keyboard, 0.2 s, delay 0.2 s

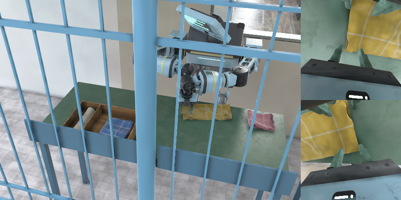R 218 1126 1588, 2 100 -7, -100 3 5, 47. L 212 1130 1484, 3 100 5, 100 -3 -5, 47. Base. Camera 1170, 0 58 82, 100 0 0

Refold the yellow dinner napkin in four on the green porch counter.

R> a3 f9 s2 q1 L> a1 f8 w1
